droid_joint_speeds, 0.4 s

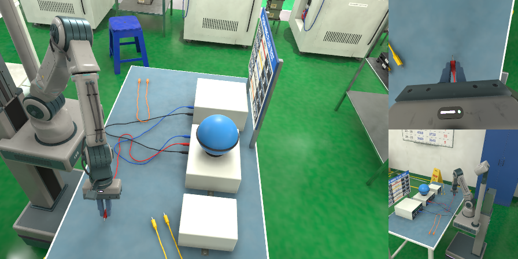R joints 3 29 -40 124 19 20 24, 406 -306 41, 7 -30 -95, -97 -22 0, 11. Torso joints 443. Base. Camera 714 -713 904, -7 71 -71, 98 18 7

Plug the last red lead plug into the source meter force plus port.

[-0.68, -0.36, -0.26, 0.23, -0.36, 0.07, 0.21, 1.00, 0.000, 0.000, 0.000, 0.000]
